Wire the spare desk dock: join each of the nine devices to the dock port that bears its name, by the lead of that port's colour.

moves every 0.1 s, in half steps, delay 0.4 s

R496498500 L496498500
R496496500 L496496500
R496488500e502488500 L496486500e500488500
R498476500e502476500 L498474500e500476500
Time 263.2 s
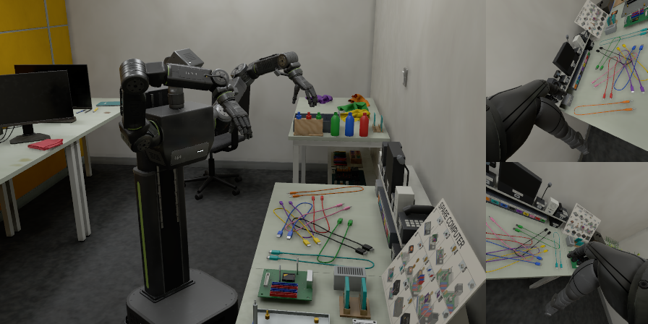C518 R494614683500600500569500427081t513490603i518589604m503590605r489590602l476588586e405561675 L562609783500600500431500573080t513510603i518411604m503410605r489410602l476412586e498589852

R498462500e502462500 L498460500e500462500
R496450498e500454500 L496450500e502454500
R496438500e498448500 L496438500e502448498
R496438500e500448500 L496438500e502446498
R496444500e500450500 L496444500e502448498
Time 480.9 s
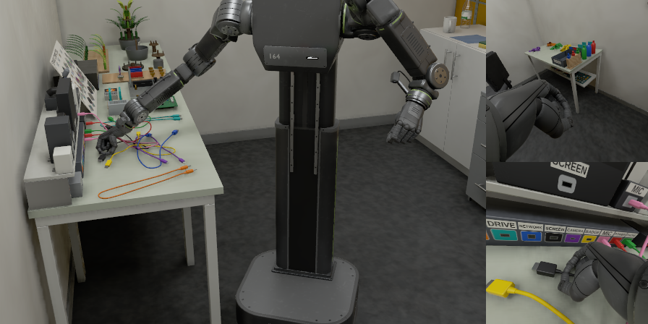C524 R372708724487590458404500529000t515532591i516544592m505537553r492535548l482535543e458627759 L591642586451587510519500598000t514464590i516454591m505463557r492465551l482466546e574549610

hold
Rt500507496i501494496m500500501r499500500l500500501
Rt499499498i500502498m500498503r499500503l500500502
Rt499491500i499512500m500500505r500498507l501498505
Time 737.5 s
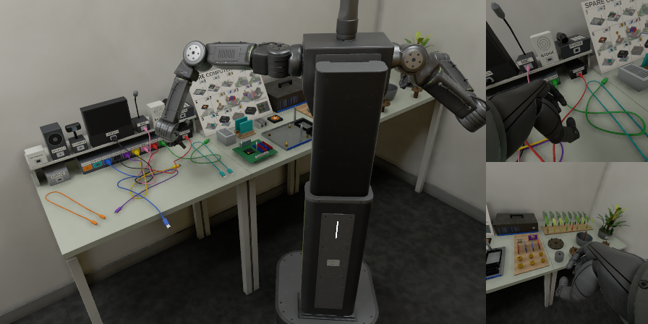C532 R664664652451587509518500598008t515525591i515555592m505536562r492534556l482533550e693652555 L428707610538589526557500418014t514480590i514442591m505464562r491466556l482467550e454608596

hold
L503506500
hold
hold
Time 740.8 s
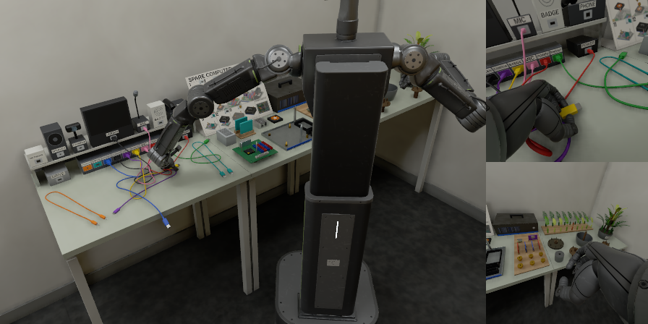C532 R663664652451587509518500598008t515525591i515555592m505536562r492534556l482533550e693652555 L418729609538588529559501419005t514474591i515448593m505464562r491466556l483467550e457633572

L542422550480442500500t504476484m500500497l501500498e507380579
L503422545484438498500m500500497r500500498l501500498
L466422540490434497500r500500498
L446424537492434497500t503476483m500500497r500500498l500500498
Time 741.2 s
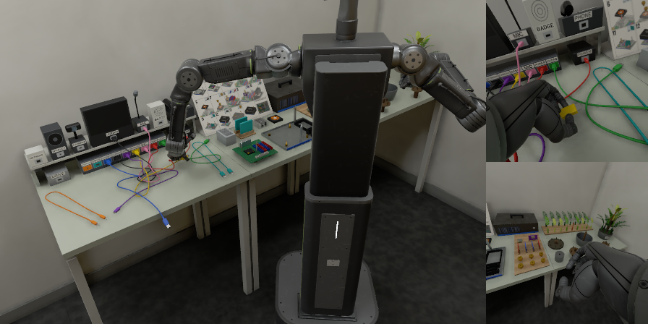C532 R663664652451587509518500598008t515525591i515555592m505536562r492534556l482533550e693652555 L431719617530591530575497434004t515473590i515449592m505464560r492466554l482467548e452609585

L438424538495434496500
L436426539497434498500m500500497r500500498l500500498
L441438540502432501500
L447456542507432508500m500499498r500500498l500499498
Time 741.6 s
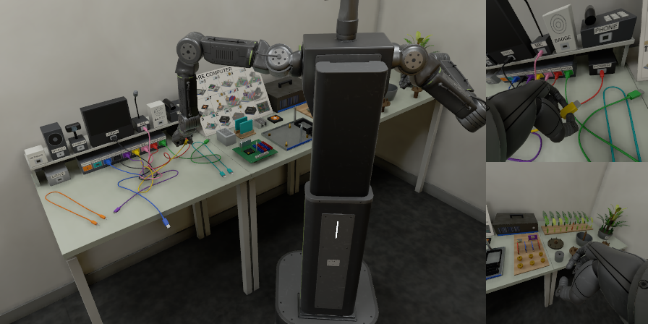C532 R664664652451587509518500598008t515525591i515555592m505536562r492534556l482533550e693652555 L427706625519593532594492468003t516472590i515450591m505464557r492466551l483467546e455592596

L454480543510434516500
L460500545511438521500
L465512541510444523500t501477483r500499499l500499499e575562622
L468516541508450522500e590578621
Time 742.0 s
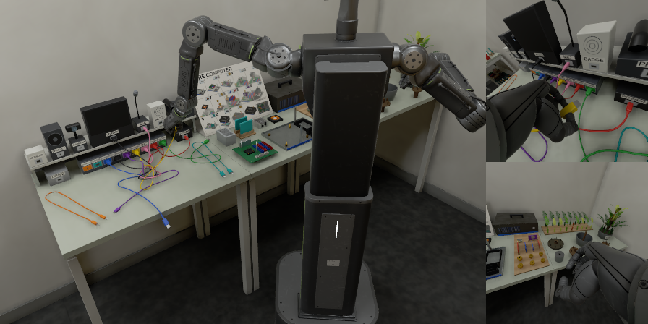C532 R664664652451587509518500598008t515525591i515555592m505536562r492534556l482533550e693652555 L416695632505593536599492509003t517472590i515449592m505463554r492467549l482467544e462584608

L468520544505462517500e593592606
Re499502502 L470524548503474510500e586604582
L473524545502484504500r500499499
L478520538502490501500
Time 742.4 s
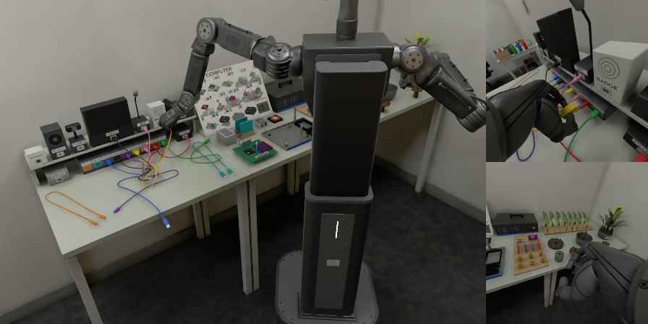C532 R664664652451587509518500598008t515525591i515555592m505536562r492534556l482533550e693652555 L408695640479590539590502543003t516472590i515449592m505463553r492466548l482466543e474592629

L484514523
L492506514
hold
hold
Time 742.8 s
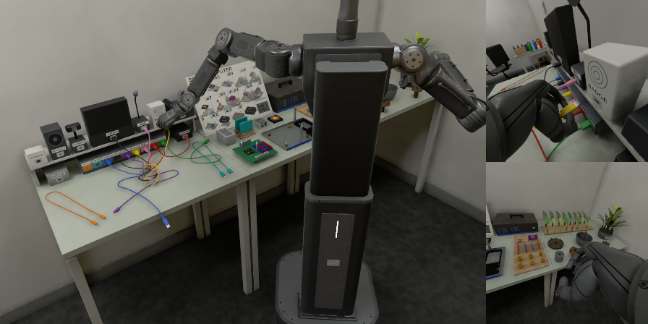C532 R664665652451587509518500598008t515525591i515555592m505536562r492534556l482533550e693652555 L403700648471589536584505554003t516472590i515449592m505463553r492465547l482465543e487609640

hold
L496498499493500499500
L495498503487502497500
L494498511478504496500
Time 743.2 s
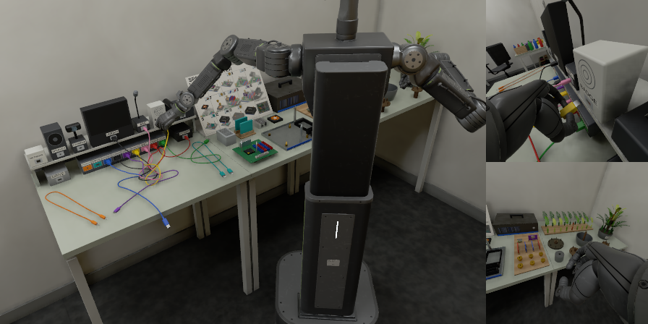C532 R664664652451587509518500598008t515525591i515555592m505536562r492534556l482533550e693652555 L402701650471588536584505555003t516472590i515449592m505463553r492465547l482465543e489614641

L495498516472504493500
L496500515474504495500
L497500510480504497500
L498500503488502499500
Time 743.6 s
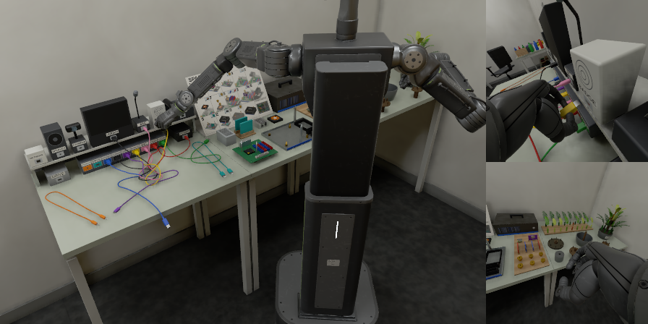C532 R664664652451587509518500598008t515525591i515555592m505536562r492534556l482533550e693652555 L401701651473591530584507553003t516472590i515449592m505463553r492465547l482465543e493619643

hold
hold
hold
L501498498500500500500
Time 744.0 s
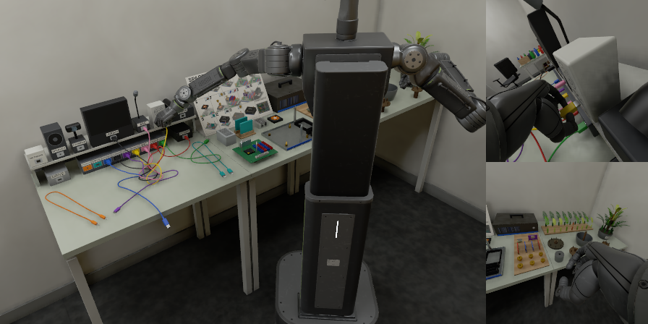C532 R664664652451587509518500598008t515525591i515555592m505536562r492534556l482533550e693652555 L401702653476595518586512550003t516472590i515449592m505463553r492465547l482465543e497628642

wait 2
L500498500
L499498502
L498498503
L498498503
L496498505
L496498505
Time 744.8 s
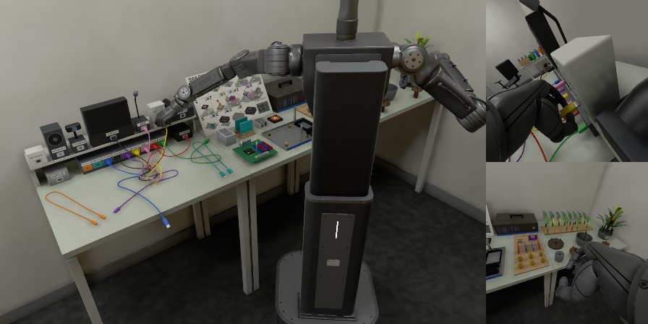C532 R664664652451587509518500598008t515525591i515555592m505536562r492534556l482533550e693652555 L401702653476596517586512550003t516472590i515449592m505463553r492465547l482465543e497629642

L496498505
hold
hold
Lt502478485i506524481r499499500
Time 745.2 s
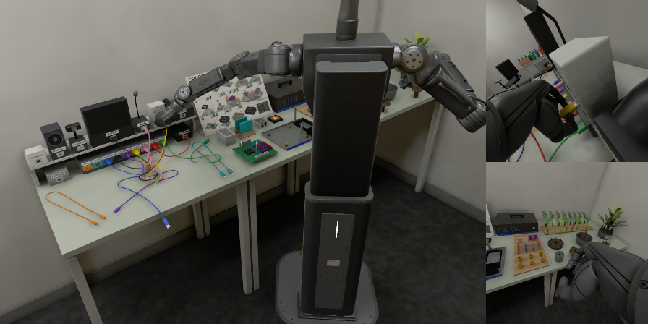C532 R664664652451587509518500598008t515525591i515555592m505536562r492534556l482533550e693652555 L400702653476596517586512550003t516472590i515449592m505463553r492465547l482465543e496629641

hold
Lt503477484i506525479
L499496504505500504500t503476483i506525478
L499496504507498508500
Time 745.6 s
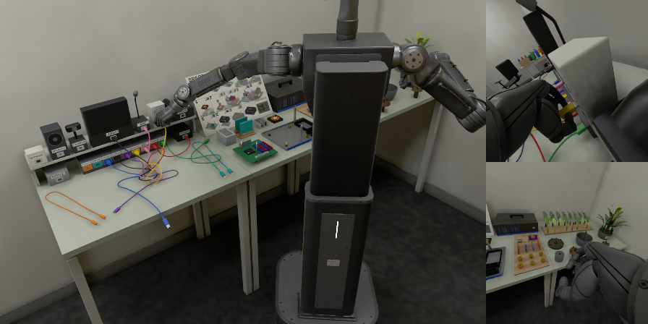C532 R664664652451587509518500598008t515525591i515555592m505536562r492534556l482533550e693652555 L400702653476596517586512550002t515471589i515449592m505463553r492465547l482465543e496630641

L499494507511498511500
L500494510513496513500i506526477
L499496512511498511500
L500496513510498510500
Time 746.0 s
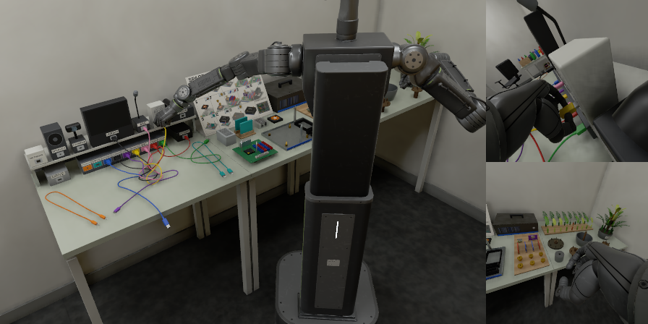C532 R664664652451587509518500598008t515525591i515555592m505536562r492534556l482533550e693652555 L400702653474595519585513551002t513471589i515449592m505463553r491464547l482465543e496630641

Lt507478485
hold
hold
L503494510502496501500
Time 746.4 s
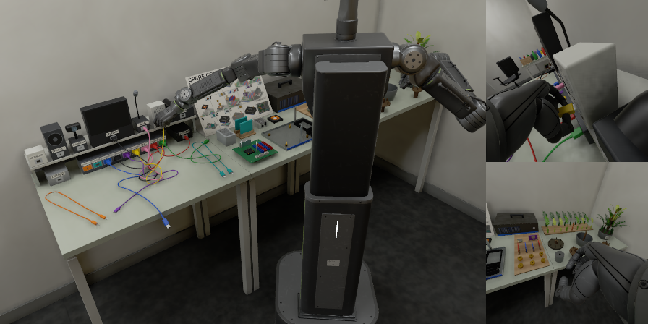C532 R663664652451587509518500598008t515525591i515555592m505536562r492534556l482533550e693652555 L399701654468591524583515554001t510469588i515448592m505463553r491464547l482465543e498632641

L504494511504488501500
L507494511504482501500t509479486
L509494512507478501500
L509494512506480502500t509477483i506528477
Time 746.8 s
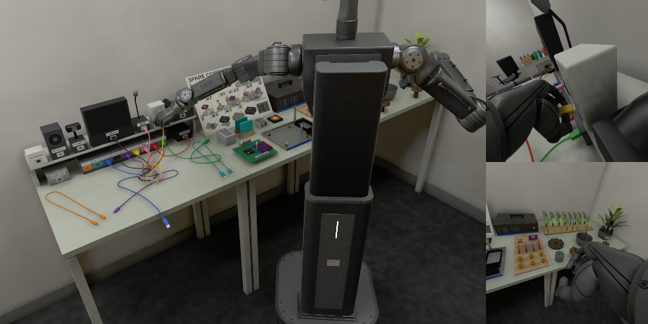C532 R663664652451587509518500598008t515525591i515555592m505536562r492534556l482533550e693652555 L399701654466591525582515555001t509469588i515448592m505463553r491464547l482465543e499633641

L509494512504484501500
L507494511502490501500
hold
hold
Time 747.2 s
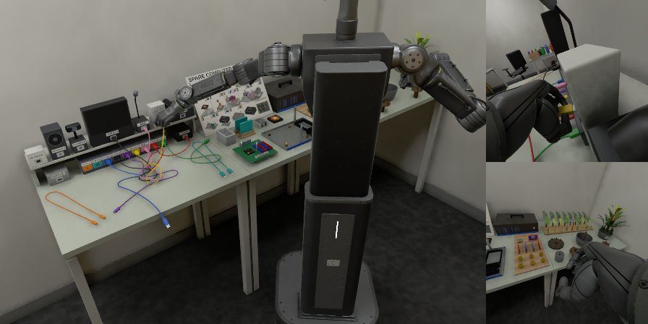C532 R663664652451587509518500598008t515525591i515555592m505536562r492534556l482533550e693652555 L399701655463590524574513566000t509468588i515448592m505463553r491464547l482465543e500636640

hold
L504494511506494499500
L505494514508488499500
L505494517510488500500
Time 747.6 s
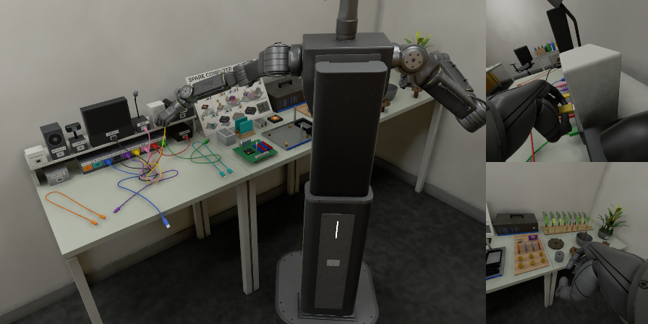C532 R663664652451587509518500598008t515525591i515555592m505536562r492534556l482533550e693652555 L399701655462590522571513570000t509467588i515447592m505463553r491464547l482465543e499637639

L504494518506492502500
L504494518503496502500
hold
hold
hold
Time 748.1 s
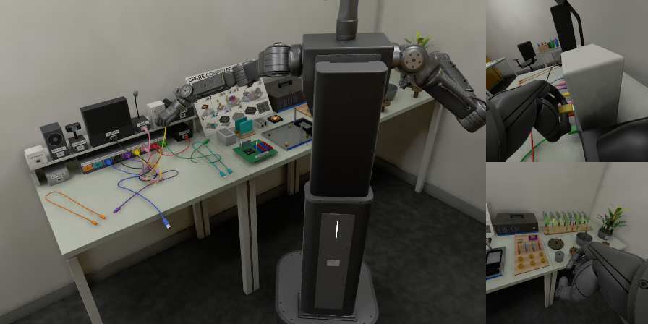C532 R663664652451587509518500598008t515525591i515555592m505536562r492534556l482533550e693652555 L400701655461589524566509575000t508467588i515447592m505463553r491464547l482465543e498638639

hold
L502492517
L501490521
L502490524
L502490527
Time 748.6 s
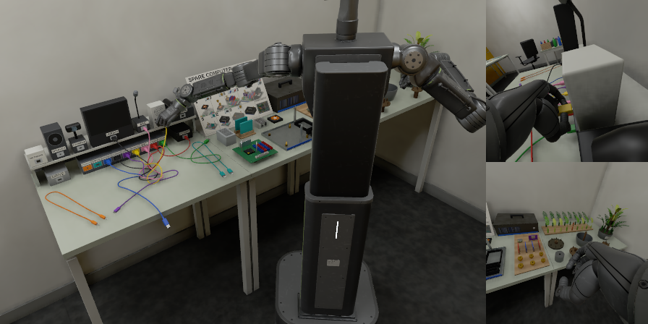C532 R663664651451587509518500598008t515525591i515555592m505536562r492534556l482533550e693652555 L400701656460589524564509576000t508466588i515446592m505463553r491464547l482465543e498638638

L503490522
hold
L505490519t511479483i507531475
hold
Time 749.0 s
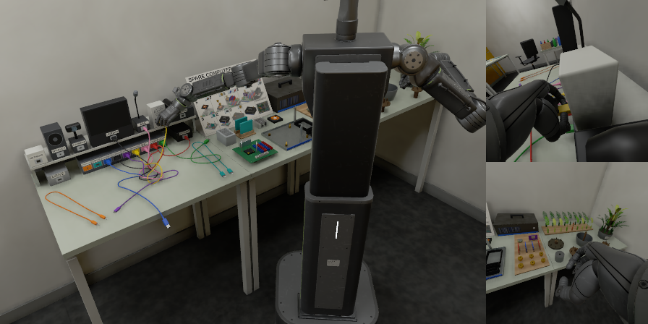C532 R663664651451587509518500598008t515525591i515555592m505536562r492534556l482533550e693652555 L399701657460589523564509576000t508465588i515445593m505462553r491464547l482465543e497638638

hold
L505494509t511482485i507529479l500500501
L506496502t509492494i504521489m500500502r501502502
L504496501t507506502i501506497m500501506r501503504l501501504
Lt506511503i500500498m500502506r500501504l501502506
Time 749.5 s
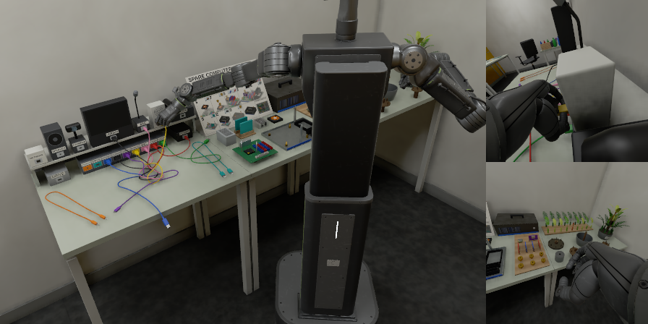C532 R663664651451587509518500598008t515525591i515555592m505536562r492534556l482533550e693652555 L399701657460589524564509576000t507465588i514444593m505462553r491464548l482465543e497638638

Lt506511503m500501506r500500504
L506494502t503508501m500500504r500500504
L511484493i501505498r500500504
L516472482502502501500t503503500r500500504l500500501
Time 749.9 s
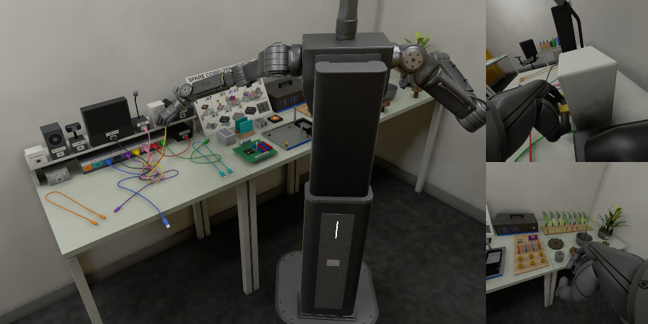C532 R663664652451587509518500598008t515525591i515555592m505536562r492534556l482533550e693652555 L399701657460588524565509575004t512470590i514443593m505464558r492466551l482467546e498638638

L528460464502506501500i501507497r500500502e548460540
L541454448501512498500t500499500e553432546
L547456440501522498500i500502500r500500499e530386546
L545462439498530499500i500499501
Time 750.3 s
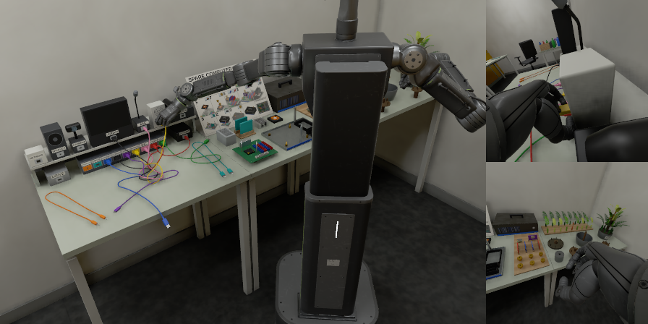C532 R663664652451587509518500598008t515525591i515555592m505536562r492534556l482533550e693652555 L400699656460588525566509575012t515478591i514442592m505464562r492466556l482467549e500636640

Re500500503 L549474447496538499500e390276475
L558488472495552496500
L564494497499566494500i500499500
L561492507502572494500
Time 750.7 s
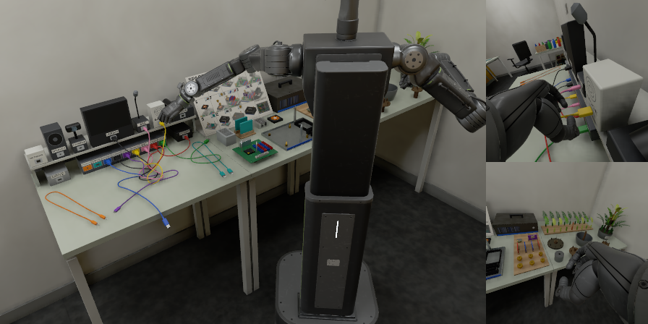C532 R664665652451586509518500598008t515525591i515555592m505536562r492534556l482533550e693652555 L407691648463588531574508567009t515477591i515446591m505464562r492466556l482467550e504616648

L558490504504572495500e420440414
L556490500502572494500e432456419
L554490496502570494500e444466426
L552490492499570494500e453474430
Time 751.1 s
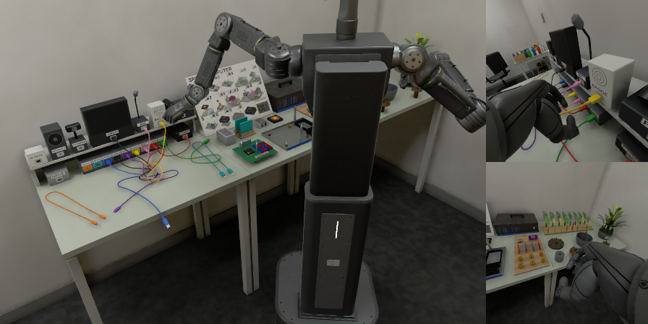C532 R663664652451587509518500598008t515525591i515555592m505536562r492534556l482533550e693652555 L418689644477589539593508537009t515477591i515445591m505464562r492466556l482467550e482587634

L550490491498570496500e459480435
L550490491498570496500
L550490491498570496500
L550490491497570498500
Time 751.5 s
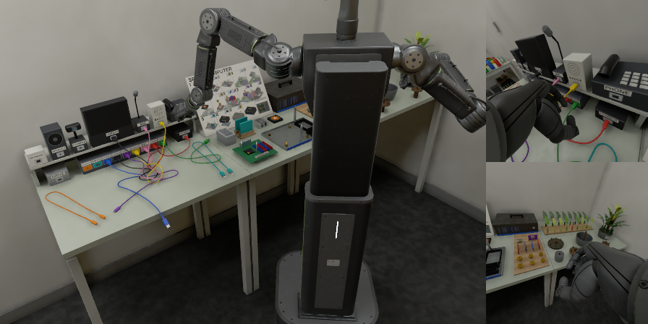C532 R664665652451587509518500598008t515525591i515555592m505536562r492534556l482533550e693652555 L429688645499589545600504494009t515477591i515445591m505464562r492466556l482467550e471580621

L547490491497568498500
L542492492496562499500
L535492492496552499500e496494489
L525494491496538499500
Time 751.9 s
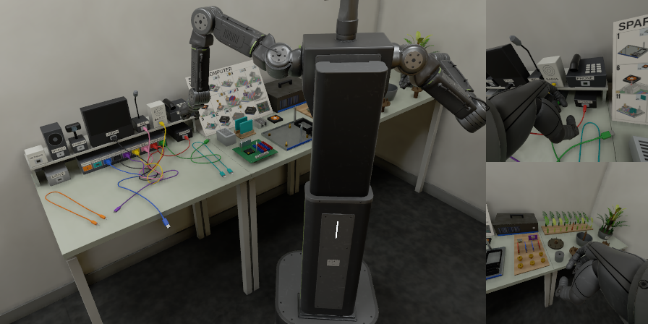C532 R664664652451587509518500598008t515525591i515555592m505536562r492534556l482533550e693652555 L441686644521589539585502448009t515477591i515445591m505464562r492466556l482467550e467577613

L516496492497526500500
hold
hold
hold
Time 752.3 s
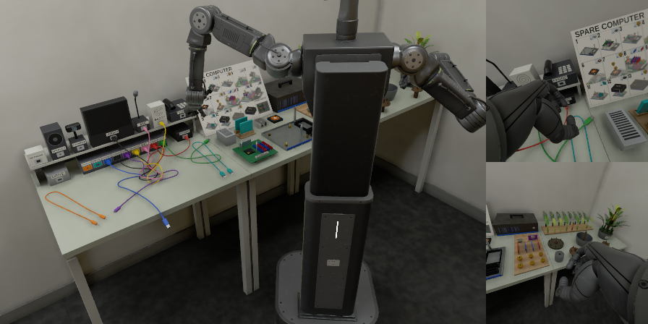C532 R664664652451587509518500598008t515525591i515555592m505536562r492534556l482533550e693652555 L447685644532590530567501426009t515477591i515445591m505464562r492466556l482467550e466576611

hold
hold
B502498500
B508490500
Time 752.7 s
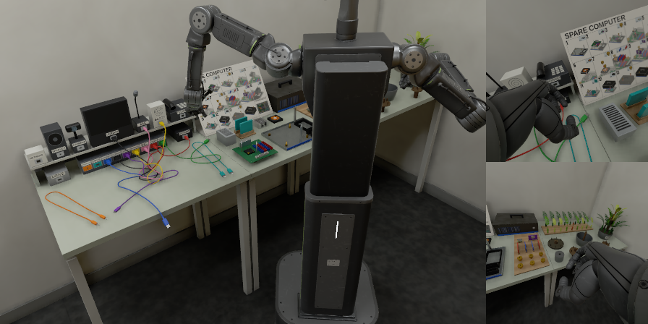C532 R664664652451587509518500598008t515525591i515555592m505536562r492534556l482533550e693652555 L448685643533590527563500422009t515477591i515445591m505464562r492466556l482467550e466576611

B517478499
B525466499
B531459499
B534456499
B533458499
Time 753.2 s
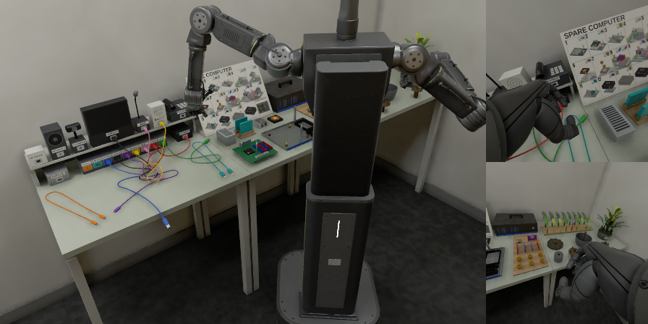C532 R669664655451587509518500598008t515525591i515555592m505536562r492534556l482533550e697652558 L453685647534590528563500422009t515477591i515445591m505464562r492466556l482467550e471576614

B527464499
B519474499
B510487499
hold
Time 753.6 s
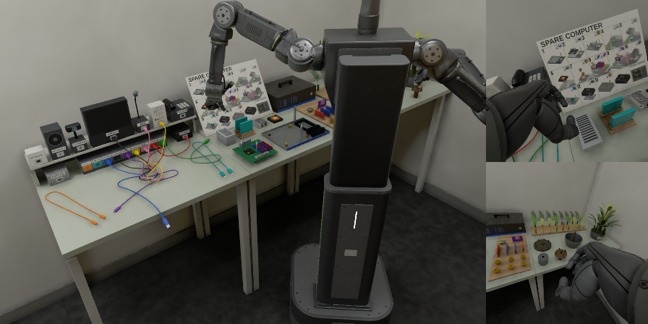C532 R689665667450586509519501598008t515525591i515555592m505536562r492534556l482533550e717652570 L473684659533590527563501422009t515477591i515445591m505464562r492466556l482467550e491576627

hold
hold
hold
hold
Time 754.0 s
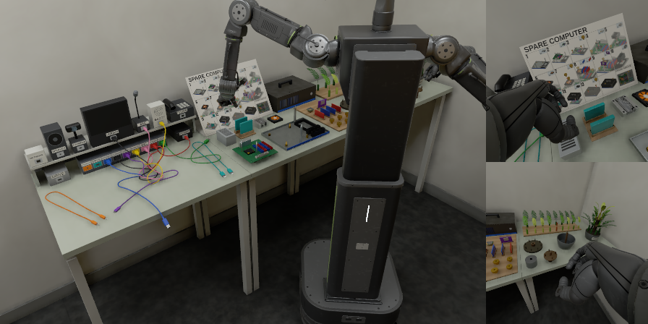C532 R697665671450586509519500598008t515525591i515555592m505536562r492534556l482533550e724652574 L481684664533590527563501422009t515477591i515445591m505464562r492466556l482467550e498576631

hold
hold
hold
hold
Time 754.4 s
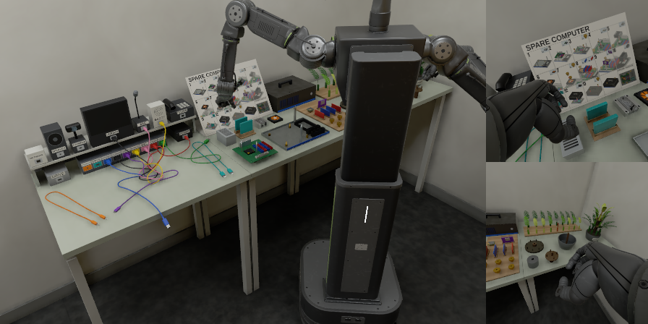C532 R695664671451587509519500598008t515525591i515555592m505536562r492534556l482533550e724652574 L480685664533590527562500422009t515477591i515445591m505464562r492466556l482467550e498576631

hold
hold
L487510495500496500500t499501499i499499500
L469526491500492500500t499503499i499496500
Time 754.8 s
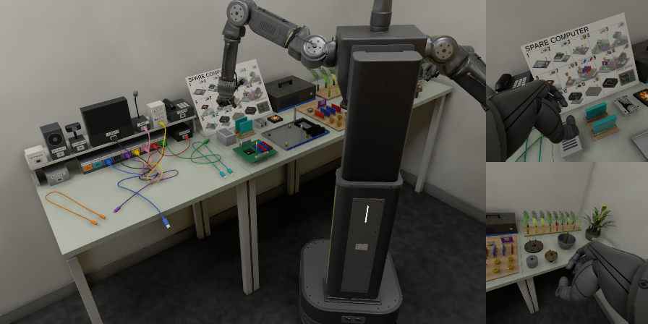C532 R696664671451587509519500598008t515525591i515555592m505536562r492534556l482533550e724652574 L480685664533590527562500422009t515477591i515445591m505464562r492466556l482467550e498576632

L444548484499484502500t499503500
L424566481499478502500
L409578477499474502500
L403584475498472503500e452590432
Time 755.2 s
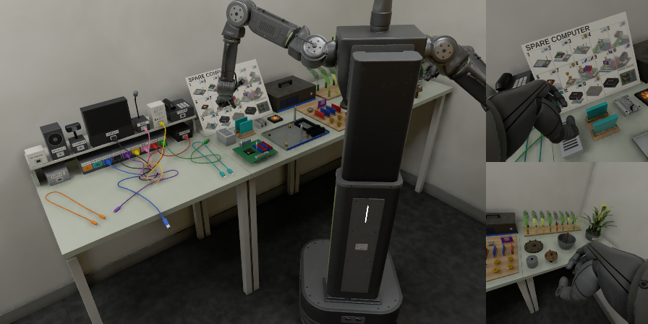C532 R696665671451587509519500598008t515525591i515555592m505536562r492534556l482533550e724652574 L477688663533590528565500424012t514478590i514443591m505464562r492466556l482467550e497578631

L403586475498474503500e451598401
L409588477498476503500e458612386
L420586478500482503500
L434584484500488503500
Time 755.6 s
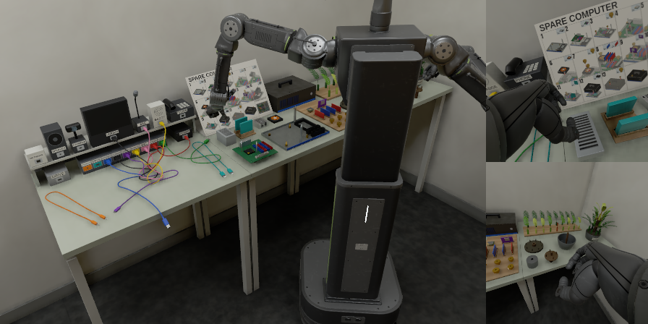C532 R696664671451587509519500598008t515525591i515555592m505536562r492534556l482533550e724652574 L463700660529591531574500433014t514479591i514441591m505464562r492466556l482467550e489592624

L449572488e507612442
L463558492
L481534495499498502500
L491516498
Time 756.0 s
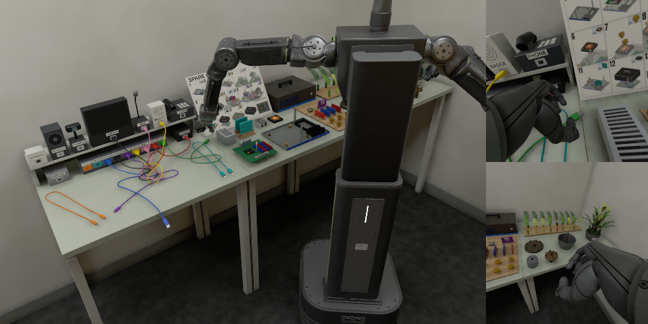C532 R695664671451587509519500598008t515525591i515555592m505536562r492534556l482533550e724652574 L448715657524591534581500442014t514479591i514441591m505464562r492466556l482467550e484612605

hold
hold
hold
hold
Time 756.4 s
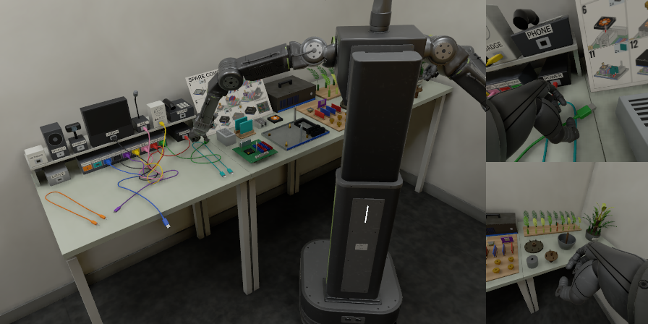C532 R696664671451587509519500598008t515525591i515555592m505536562r492534556l482533550e724652574 L443723655523591533582500443014t514479591i514441591m505464562r492466556l482467550e486624601

hold
L506500505503496500500
L510504513505492497500
L517510521508486496500
L519514525509484495500e506520502
L516518518507488495500
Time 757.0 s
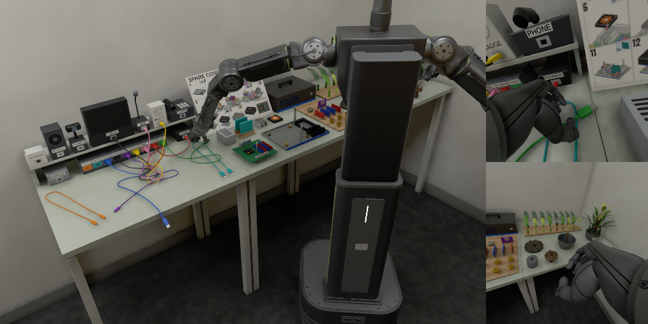C532 R696664671451587509519500598008t515525591i515555592m505536562r492534556l482533550e724652574 L443723656523591533583500444014t514479591i514441591m505464562r492466556l482467550e486625601

L509518512504492498500
L503520502
L501520498
hold
